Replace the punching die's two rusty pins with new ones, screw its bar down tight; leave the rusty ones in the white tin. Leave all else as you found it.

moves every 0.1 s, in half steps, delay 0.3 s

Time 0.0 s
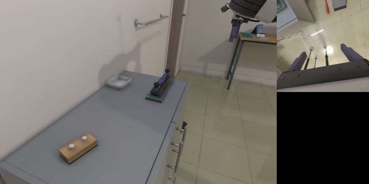C528 R628546481500600500558500581110e587498402

hold
B502502500
B507507500
B513515500
B520522499
B526529499
B531534499
B534538499
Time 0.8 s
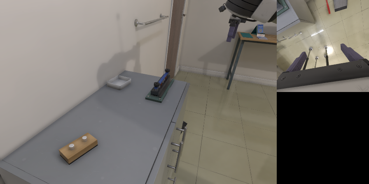C528 R622546480500600500558500581110e581498400

B537540499
B538541499
B537541500
B535539500
B532535499
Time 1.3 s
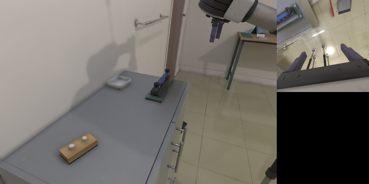C528 R596546475500600500558500581110e555498395

B527530499
B522524499
B516517500
B509510500
hold
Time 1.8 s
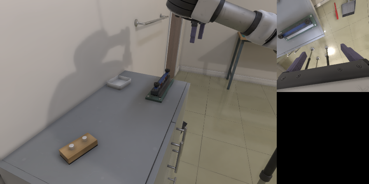C528 R574546470501600500559500581110e535498391

hold
hold
hold
hold
hold
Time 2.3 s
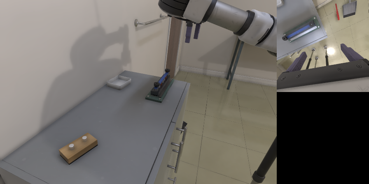C528 R570546469500600500559500581110e528499390

hold
R483520503500502500460
R460542506500506500460
R434572511500512500460
R418594514500516500500
R411610515500518500460
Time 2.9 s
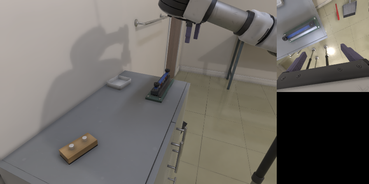C528 R569547469500600500559500581110e528499389

R418610514500518500460
R441594510502514500472
R466568505502508502500
R487536502
R496512501
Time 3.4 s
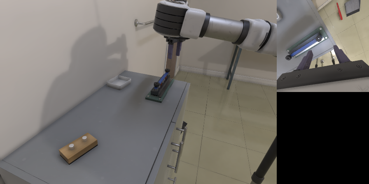C528 R548574473501600499571500571053e524517385

R500502500500500500500
R500500500
R500502500
R502518500
R502536498
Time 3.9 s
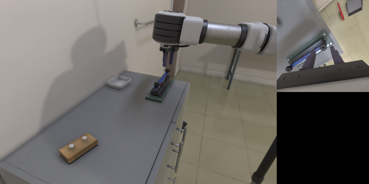C528 R545581473500600500572500569047e524519385

R502544498
R500536500
R502522500
hold
hold
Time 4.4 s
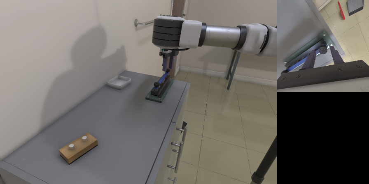C528 R545589473500600500572500569047e524523385

R498498500500500500460
R498500500500500500460
R500500500500500500460
hold
R500500500500500500466
hold
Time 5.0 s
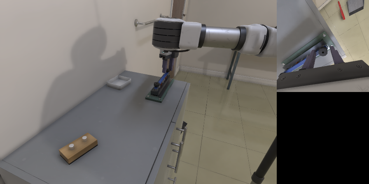C528 R545590473500600500572500569034e524523385

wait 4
R500500500500454500500
R500500500500408500500
R500500500500386500500
R500500500500384500500e500502500
R500500500500384500500
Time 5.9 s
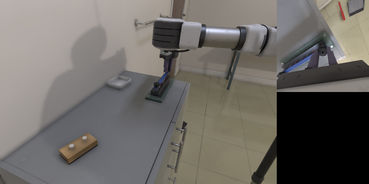C528 R545590473500600500564500577025e524523385

R500500500500384500500
R500500500500384500500e500502500
R500500500500382500500
R500500500500382500500
R500500500500384500500e500506502
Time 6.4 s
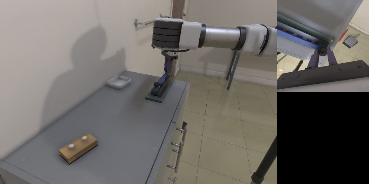C528 R546590473501600500457500590025e524523385

R500500500500384500500
R500500500500384500500
R500500500500384500500
R500500500500384500500
R500500498500384500500
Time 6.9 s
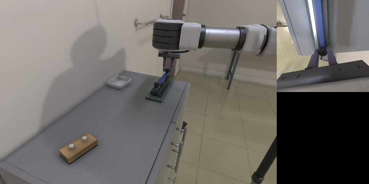C528 R545589473500600500402500518025e524524385

R500500500500384500500e498506500
R500500500500384500500
R500500500500382500500
R500500500500382500500
R500500500500384500500e500504502
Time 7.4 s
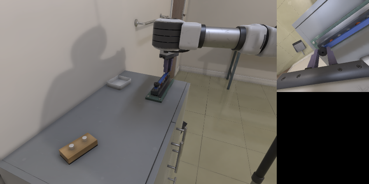C528 R545589473500600500443500418025e524524385

R500500500500384500500
R500500500500392500510
R500500500500430500509
R500500500500472500500
hold
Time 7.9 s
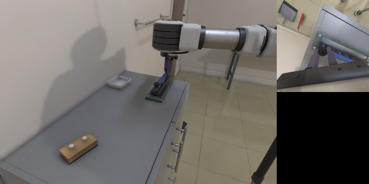C528 R545589473500600500543500410025e524525385

hold
hold
R500500500500508500500
R500500500500550500500
R500500500500596500500
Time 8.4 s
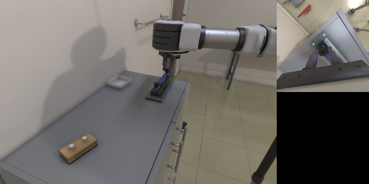C528 R545589473500600500561500421034e524524385

R500500500500620500500e498504502
R500500500500624500500
R500500500500624500500
R500500500500624500500
R500500500500626500500
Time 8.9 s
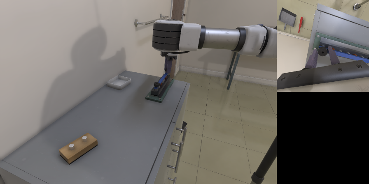C528 R545589473500600500498500400034e524524385

R500500500500626500500
R500500500500624500500
R500500500500624500500
R500500500498624500500
R500500500498626500500
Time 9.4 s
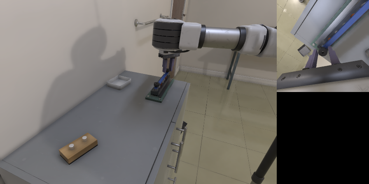C528 R545589473500600500405500469034e524523385

R500500500500626500500e500504500
R500500500500624498500
R500500498500624498500
R500500500500624500500
R500500500500624500500
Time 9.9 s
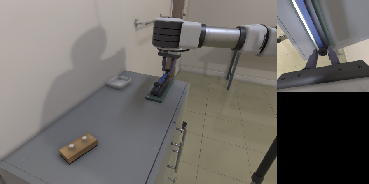C528 R546589473500600500431501572034e524523385

R500500500500626500500
R498500500500626500500
R500500500500624500500
R500500500500624500500
R500500500500624500500
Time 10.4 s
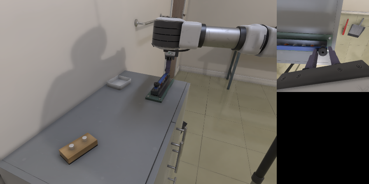C528 R545589473500600500525500597034e524523385

R500500500500624500500
R500500500500616500466
R500500500500576500500
R500500500500530500500
hold
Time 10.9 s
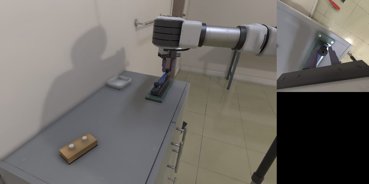C528 R545589473500600500599500511034e524522385

hold
hold
R500500500500492500500e500506500
R500500500500450500500e500506500
R500500500500404500500
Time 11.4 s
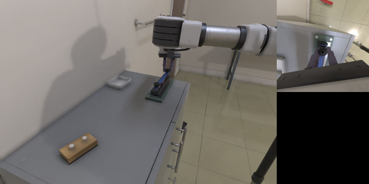C528 R545589473500600500600500498026e524522385

R500500500500380500500
R500500500500376500500
R500500500500376500500e500508502
R500500500500376500500
R500500500500374500500
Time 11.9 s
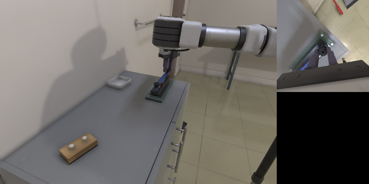C528 R545589473500600500579500561026e524522385

R498500500500374500500
R498500500500376500500
R498500500500376500500
R500500500500374500500
R500500500500374500500e500508500
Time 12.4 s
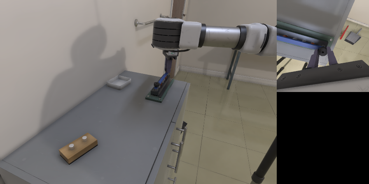C528 R546589473500600500479500598026e524523385

R500500500500376500500
R500500498500376500500
R500500498500376500500
R500500498500374500500
R500500498500374500500e500504500
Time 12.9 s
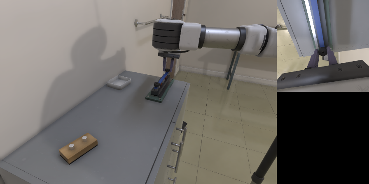C528 R545589473500600500403500524026e524524385

R500500498500376500500
R500500498500376500500
R500500498500376500500
R500500500500374500500e498506500
R500500500500374500500
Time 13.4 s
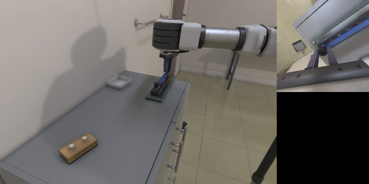C528 R545589473500600500445500416026e524524385

R500500500500376500500
R500500500500384500510
R500500500500424500508
hold
hold
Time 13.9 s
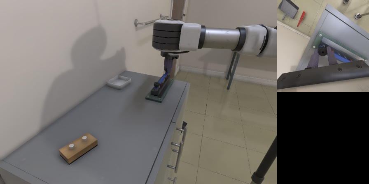C528 R545589473500600500550500414026e524524385

R500500500500500500500
hold
hold
hold
hold
R500500500500550500500
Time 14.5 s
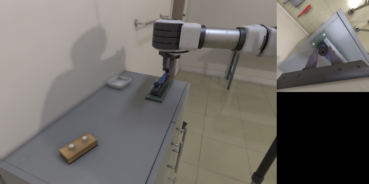C528 R545589473500600500561500421034e524524385

R500500500500600500500
R500500500500622500500e500504502
R500500500500624500500
R500500500500626500500
R500500500500626500500
R502500500500624500500
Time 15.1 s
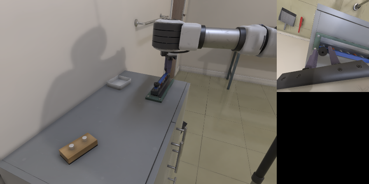C528 R545589473500600500487500401034e524524385

R500500500500624500500
R500500500500624500500
R500500500500624500500
R500500500500624500500
R500500500498626500500
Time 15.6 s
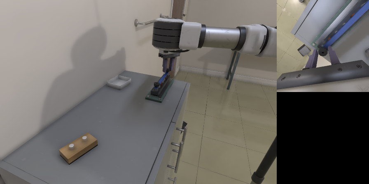C528 R545589473500600500409500458034e524523385

R500500500498626500500e500508502
R500500500500624500500
R498502500500624498500
R500502500500624500500
R500500500500624500500
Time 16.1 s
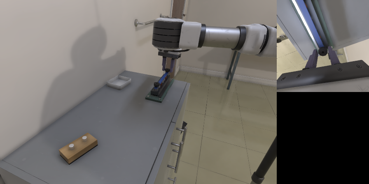C528 R545589473500600500431500572034e524524385

R500498500500626500500
R500500500500626500500
R500500500500624500500
R500500500500624500500
R500500500500624500500
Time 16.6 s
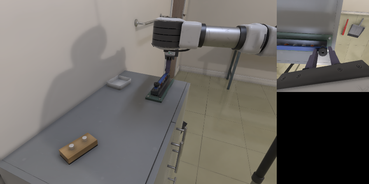C528 R545589473500600500535500594034e524523385

R500500500500624500500e500506500
R500500500500616500466
R500500500500576500500
hold
hold
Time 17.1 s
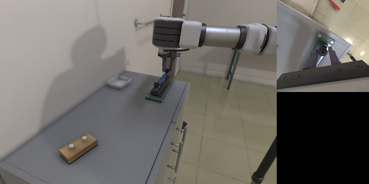C528 R545589473501600500599499511034e524523385

R500500500500492500500
R500500500500450500500
R500500500500404500500
R500500500500380500500
R500500500500376500500e500502500
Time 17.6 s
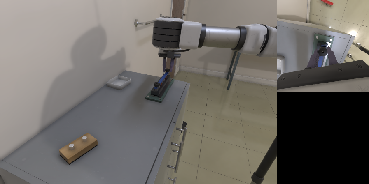C528 R545589473501600500600499504027e524523385

R500500500500376500500
R500500500498376500500
R500500500498376500500e500506502
R500500500500374500500
R500500500500374500500
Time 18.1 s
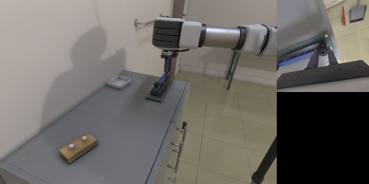C528 R545589473501600500535500594027e524523385

R500500500500376500500
R500500500500376500500
R500500500500376500500
R500500500500374500500
R500500500500374500500e500506500
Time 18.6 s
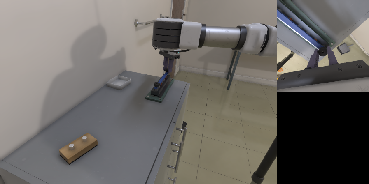C528 R545589473500600500430500572027e524523385

R500500500500376500500
R500500500500376500500
R500500500500376500500
R500500500500374500500
R500500500500374500500e498510500
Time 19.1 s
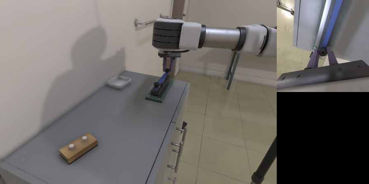C528 R545589473500600500405500469027e524523385

R500500500500374500500
R500500500500376500500
R500500500500376500500
R500500500500376500500
R500500500500382500510
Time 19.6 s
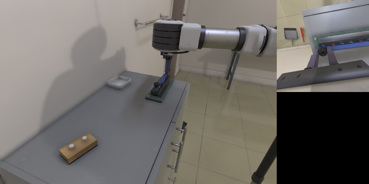C528 R545589473500600500488500401027e524524385

R500500500500424500507
R500500500500470500500
hold
hold
hold
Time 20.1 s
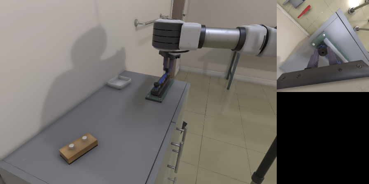C528 R545589473500600500561500421027e524524385

hold
hold
hold
hold
R500500500500508500500
R500500500500550500500
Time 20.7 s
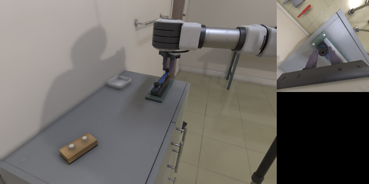C528 R545589473500600500561500421034e524524385

R500500500500596500500
R500500500500620500500e498506500
R500500500500624500500
R500500500500624500500
R500500500500624500500
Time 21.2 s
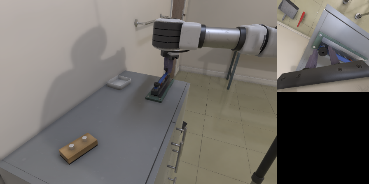C528 R545589473500600500509500400034e524524385

R500500500500626500500
R500500500500626500500
R500500500500624500500
R500500500500624500500
R500500500500624500500
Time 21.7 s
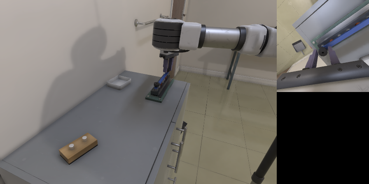C528 R545589473500600500414500449034e524523385

R500500500500624500500
R500500500498626500500
R500500500498626500500e500508502
R500500500500624500500
R498502500500624498500
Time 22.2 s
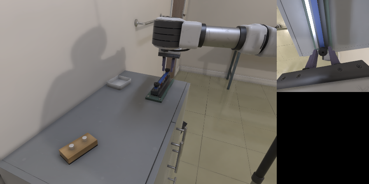C528 R545589473500600500411500545034e524523385

R500500500500624500500
R500500500500624500500
R500500500500626500500
R500500500500626500500
R500500500500624500500
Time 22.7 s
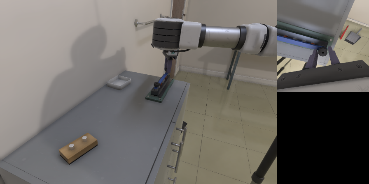C528 R545589473500600500513500599034e524523385

R500500500500624500500
R500500500500624500500e500506500
R500500500500616500466
R500500500500576500500
hold
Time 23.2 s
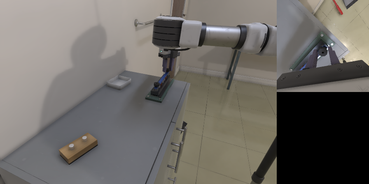C528 R545589473501600500591500541034e524522385

hold
R500500500500500500500
hold
hold
hold
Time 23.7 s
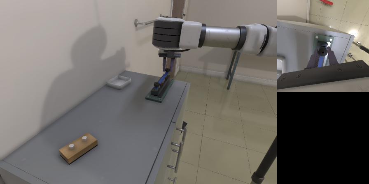C528 R545589473501600500600499498027e524523385

R500500500500450500500
R500500500500400500500
R500500500500378500500
R500500500500376500500e500504500
R500500500500374500500
R500500500500374500500
